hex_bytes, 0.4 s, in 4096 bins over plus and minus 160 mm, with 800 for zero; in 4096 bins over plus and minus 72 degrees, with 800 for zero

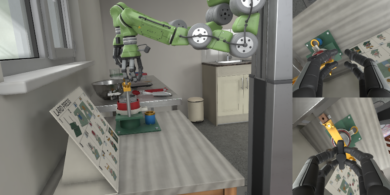R -115 63 1156, 0 100 0, 91 0 -41, 9, tips 19 -13 145, 18 12 146, -18 13 146, -18 -12 146. L -66 121 1001, 1 100 0, -41 0 -91, 15, tips 19 15 147, 18 -16 146, -18 -16 146, -18 16 146. Base. Camera 399, -2 21 98, 100 7 0

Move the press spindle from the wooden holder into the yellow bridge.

7FD806846800800800FFF800800800800800800800800800800800800800800800800800800E0B800800800800800800800800800800800800800800800
